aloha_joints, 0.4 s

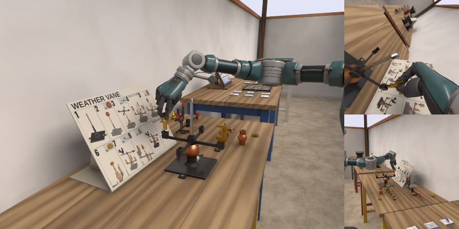R joints 86 3 -75 62 97 -59 -55, 613 221 186, 33 14 -93, -23 97 6, 0, tips 15 39 125, 25 51 126, 6 54 125, -10 43 56, -22 42 51. Torso joints 609. Base. Camera -1 791 429, 68 -67 -28, -71 -71 -2
[1.498, 0.047, -1.309, 1.091, 1.690, -1.035, -0.958, 0.00, 0.015, 0.039, 0.125, 0.025, 0.051, 0.126, 0.006, 0.054, 0.125, -0.010, 0.043, 0.056, -0.022, 0.042, 0.051, 0.609, 0.000, 0.000, 0.000]

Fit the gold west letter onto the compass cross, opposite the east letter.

[1.469, 0.069, -1.320, 1.133, 1.653, -0.980, -0.913, 0.00, 0.018, 0.056, 0.119, 0.023, 0.045, 0.124, 0.005, 0.047, 0.121, -0.010, 0.043, 0.056, -0.021, 0.041, 0.051, 0.609, 0.000, 0.000, 0.000]
